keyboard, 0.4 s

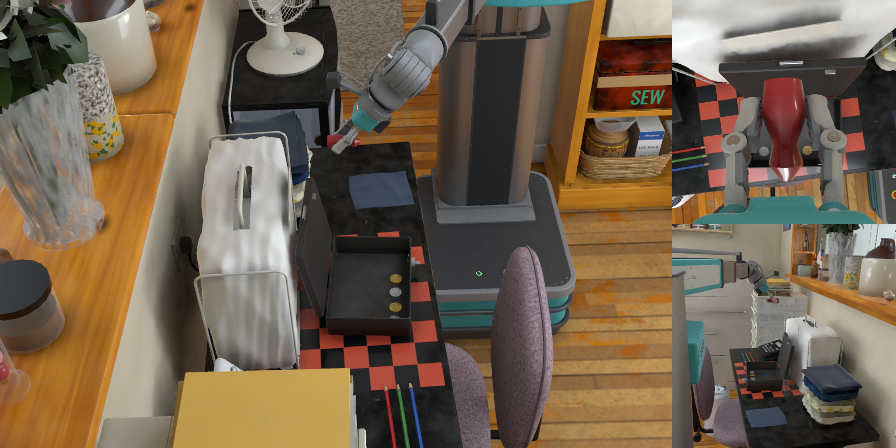R -48 998 1310, -65 76 3, 6 1 100, 28. Camera 1431, -4 68 73, 100 5 0

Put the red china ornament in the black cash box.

> f38 w1 j1 x9
